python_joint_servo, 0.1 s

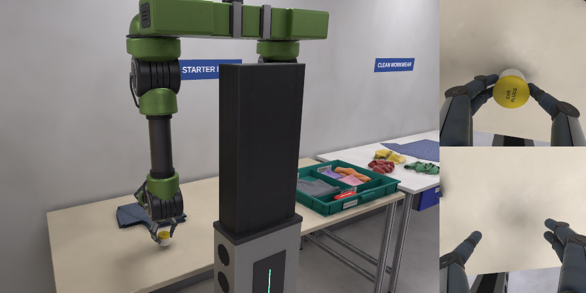R joints 25 -5 99 42 -103 76, 427 -293 151, 8 2 -100, -11 -99 -3, 105, tips 0 -62 145, 12 60 147, -12 60 147. L joints -9 -10 88 41 -71 94, 387 107 50, 0 0 -100, 12 -99 0, 44, tips 0 30 145, 12 -31 146, -12 -31 146. Torso joints 836. Base. Camera -781 550 815, 82 -51 -28, -53 -85 0
right.servo_j([0.438, -0.080, 1.731, 0.728, -1.790, 1.324])
right.gripper.move(0.105)
right.move_thumb(0.000, -0.062, 0.145)
right.move_index(0.012, 0.060, 0.147)
right.move_middle(-0.012, 0.060, 0.147)
left.servo_j([-0.152, -0.169, 1.530, 0.714, -1.237, 1.643])
left.gripper.move(0.044)
left.move_thumb(0.000, 0.030, 0.145)
left.move_index(0.012, -0.031, 0.146)
left.move_middle(-0.012, -0.031, 0.146)
torso.move(0.836)
base.move(0.000, 0.000, 0.000)

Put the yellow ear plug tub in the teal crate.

left.gripper.move(0.029)
left.move_thumb(0.000, 0.025, 0.143)
left.move_index(0.012, -0.027, 0.145)
left.move_middle(-0.012, -0.026, 0.146)
base.move(-0.005, -0.033, 0.000)
